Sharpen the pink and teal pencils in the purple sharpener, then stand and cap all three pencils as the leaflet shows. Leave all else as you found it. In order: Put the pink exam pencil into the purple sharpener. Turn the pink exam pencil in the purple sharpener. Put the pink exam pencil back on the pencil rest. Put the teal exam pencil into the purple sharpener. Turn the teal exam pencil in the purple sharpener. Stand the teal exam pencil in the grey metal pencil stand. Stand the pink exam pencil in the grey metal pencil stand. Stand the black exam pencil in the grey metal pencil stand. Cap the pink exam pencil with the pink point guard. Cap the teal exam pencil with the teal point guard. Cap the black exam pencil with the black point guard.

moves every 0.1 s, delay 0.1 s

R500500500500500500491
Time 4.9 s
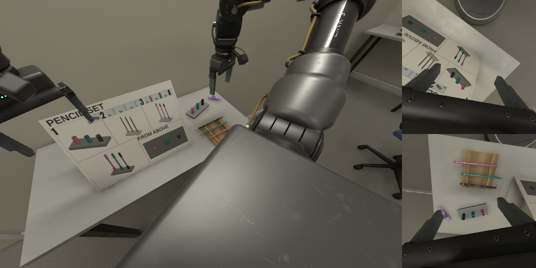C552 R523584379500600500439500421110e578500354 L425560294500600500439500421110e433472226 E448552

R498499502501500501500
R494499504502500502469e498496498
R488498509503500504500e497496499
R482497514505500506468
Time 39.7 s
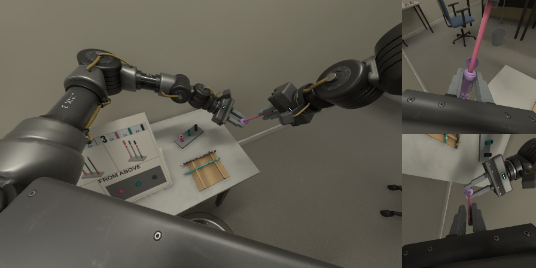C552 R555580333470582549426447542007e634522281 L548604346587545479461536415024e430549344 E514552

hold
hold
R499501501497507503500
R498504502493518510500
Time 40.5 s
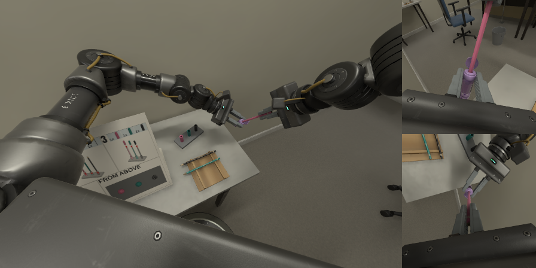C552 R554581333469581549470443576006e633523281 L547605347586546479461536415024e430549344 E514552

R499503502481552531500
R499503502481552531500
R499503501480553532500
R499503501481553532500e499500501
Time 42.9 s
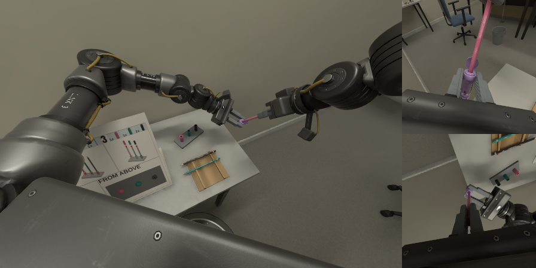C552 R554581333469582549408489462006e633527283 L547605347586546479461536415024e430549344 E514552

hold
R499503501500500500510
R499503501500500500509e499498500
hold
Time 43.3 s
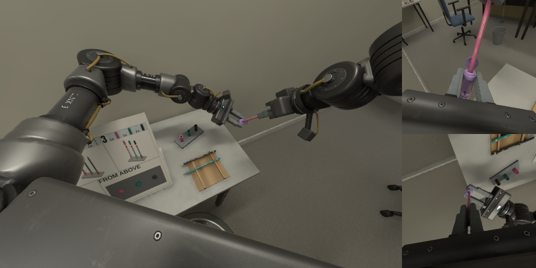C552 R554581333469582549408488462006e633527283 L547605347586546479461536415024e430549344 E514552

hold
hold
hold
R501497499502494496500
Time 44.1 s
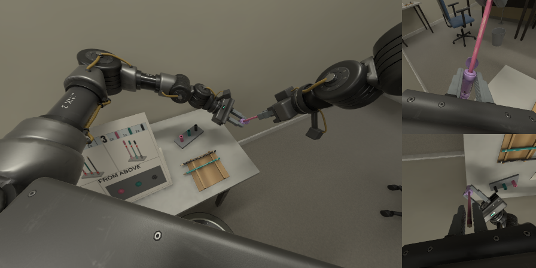C552 R555580333470581549423509437015e633525282 L548604346587545479461536415024e430549344 E514552

R500500500518449469500
R499500500519448468500e500496499
R499500500519448468500
R500500499519448468500
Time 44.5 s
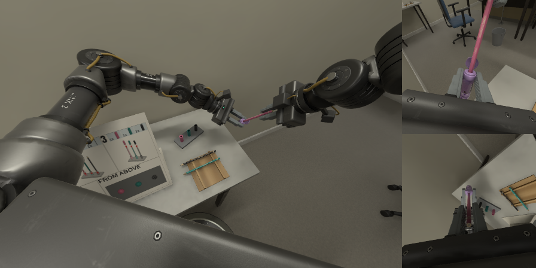C552 R555580333470582549492549413015e633525282 L548604346587545479461536415024e430549344 E514552

R500500500519448469500
R500500500519448469500
R500500500519448469500e499497499
R500500500519448468500
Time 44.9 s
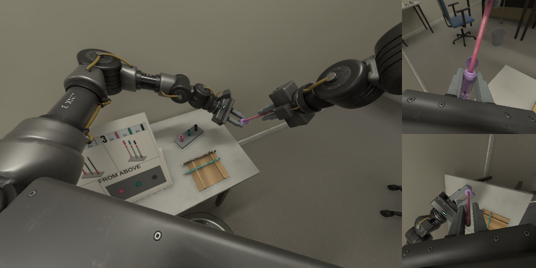C552 R555580333470582549568555451015e633525282 L548604346587545479461536415024e430549344 E514552

R500499500519448469500
R500499500519448469500
R500500500519448469500
R500500500520448468500e500497499
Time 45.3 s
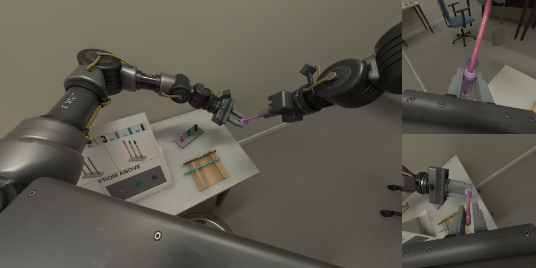C552 R555580333470582549595521523015e633524282 L548604346587545479461536415024e430549344 E514552

R500500500520448468500
R500500499519448469500
R500500499518448469500
R500500500519448469500
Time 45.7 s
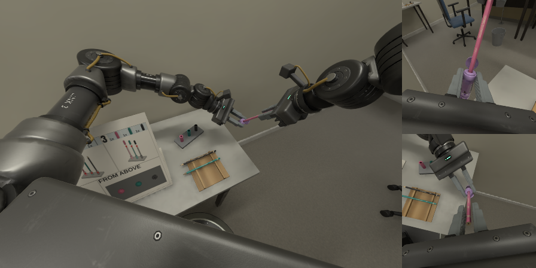C552 R555580333470582549554472580015e633523281 L548604346587545479461536415024e430549344 E514552

R500500500519448469500e499497499
R500500500519448468500
R500499500519448468500
R500500500518452471500
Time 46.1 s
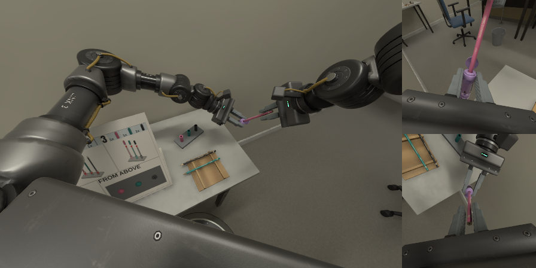C552 R555580333470582549474443578015e633523281 L548604346587545479461536415024e430549344 E514552

R500500500514460476500
R500500500510473484485
R499499500505486492500
hold
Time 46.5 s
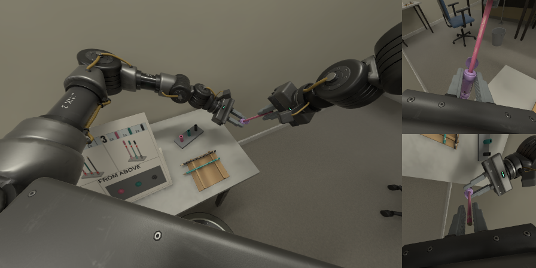C552 R555580333470582549427447543014e633523281 L548604346587545479461536415024e430549344 E514552

R500500499
hold
hold
R500501501498507504500
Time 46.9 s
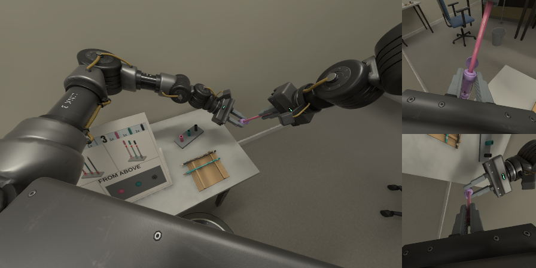C552 R555580333470582549426447542006e633523281 L548604346587545479461536416024e430549344 E514552

R499504502493518510500e498499502
R498505503488531518500e498500503
R498505503484542525500e497502504
R498505502482550530500e498504504
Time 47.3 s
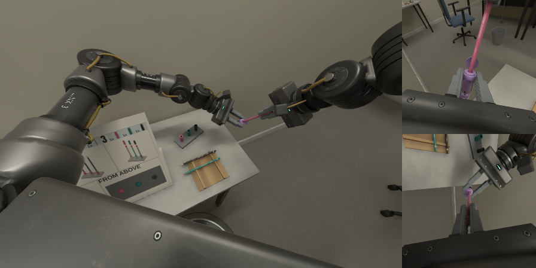C552 R554581333470582549451443566006e633523281 L548605347586546479461536415024e430549344 E514552

R499504502481553531500e499505504
R499504501481553532500e499503502
R499503501481553532500
R499503501481552531500
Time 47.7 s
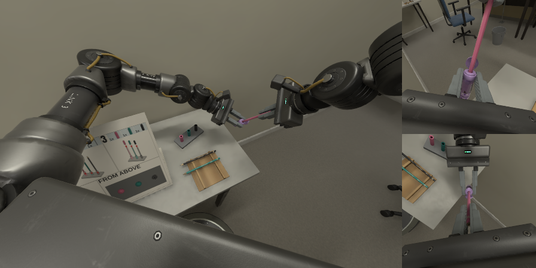C552 R554581333470582549531459586006e633524282 L547605347586546479461536415024e430549344 E514552

R499503502480553532500
R499503502481553532500
R499503502481553532500
R499503501481553531500e499501502
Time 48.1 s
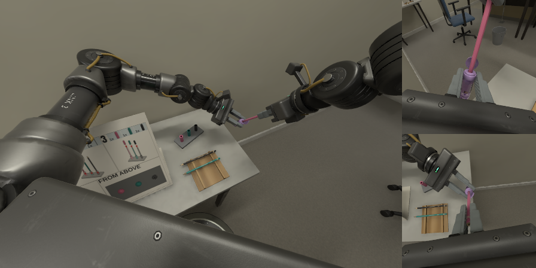C552 R554581333470582549589506546006e633525282 L547605347586546479461536415024e430549344 E514552

R499503501481553532500
R499503501481553531500
R500503502481553532500
R500503502481553532500e498501502
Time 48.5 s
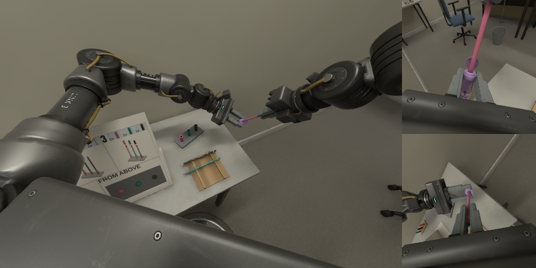C552 R554581333469582549578551464006e633525283 L547605347586546479461536415024e430549344 E514552

R500503502481553531500
R499503501480553531500
R499503501480553531500
R499503502481553531500
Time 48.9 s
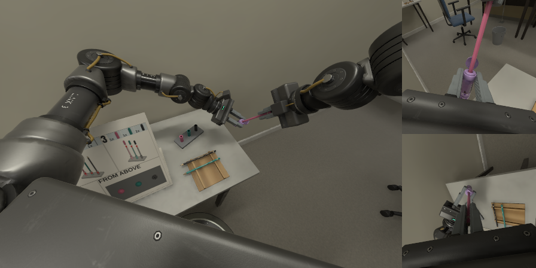C552 R554581333470582549518555419006e633526283 L547605347586546479461536415024e430549344 E514552

R500503502481552531500e500501501
R500503501481552532500
R500503501481553532500
R499503501482548529500
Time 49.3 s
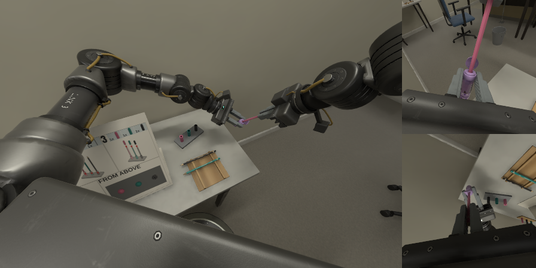C552 R554581333469582549440523424006e633526283 L547605347586546479461536415024e430549344 E514552

R499503502485541524500
R499503502490528517500
R499503501495515508500
hold
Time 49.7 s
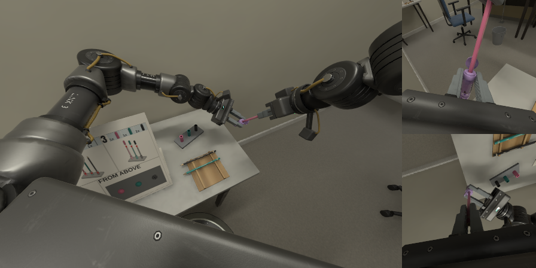C552 R554581334470582549409490460006e633527283 L547605347586546479461536415024e430549344 E514552

hold
R500503502500500500500
hold
hold
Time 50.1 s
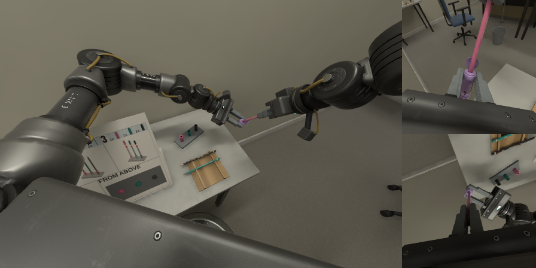C552 R554581334470582549408489462006e633527283 L548605347586546479461536415024e430549344 E514552

R499503501500501500510
R499503501500501500509
hold
hold
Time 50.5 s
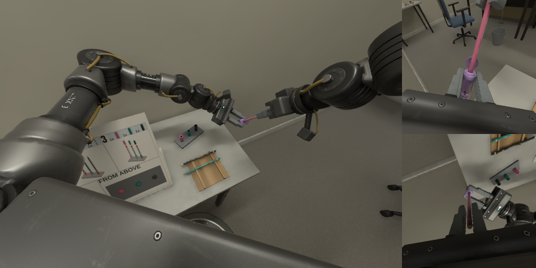C552 R554582334470582549408488463015e633527283 L548604346587545479461536416024e430549344 E514552

R500499500501498499500
R501496498505488493500
R502493496509475485500e502485492
R502494496514462477500e500481491
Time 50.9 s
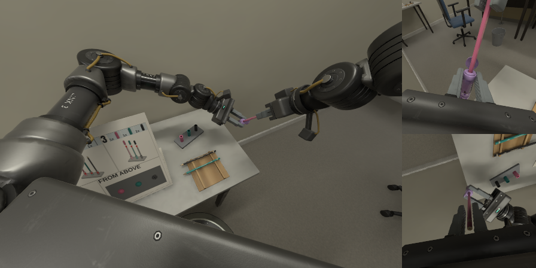C552 R554581333470582549412495453015e633527283 L548604346587545479461536415024e430549344 E514552

R501497498517454472500e499486494
R500500499518450469500
R501500500519448469500
R500500500519448469500
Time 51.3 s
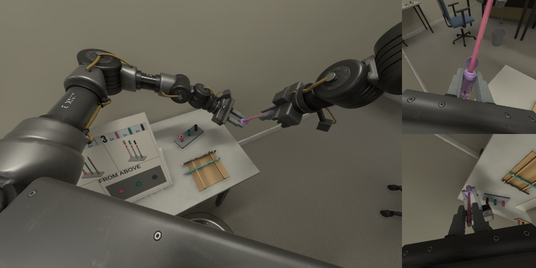C552 R555580333470582549462537415015e633522281 L548604346587545479461536415024e430549344 E514552

R500500500519448468500
R500500500519448468500e498496500
R500500500519448469500
R500500500519448469500
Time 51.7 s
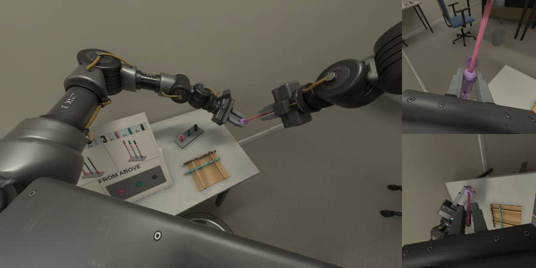C552 R555580333470582549543557430015e633522281 L548604346587545479461536415024e430549344 E514552

R500500499519448469500
R500499500520448468500
R500499500519449469500e500497499
R500500500519448469500
